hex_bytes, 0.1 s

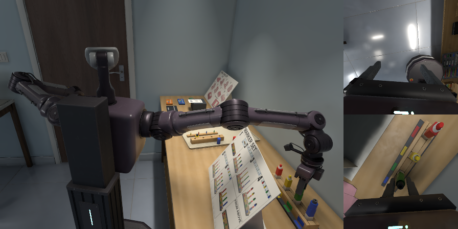R 518 591 633, 0 100 0, 76 0 65, 31. L -570 703 1213, 0 100 0, 99 0 -17, 110. Base. Camera 706, 1 41 91, 100 -2 0

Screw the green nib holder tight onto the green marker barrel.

8008008008048026B1ABB800800800800800800000800800800
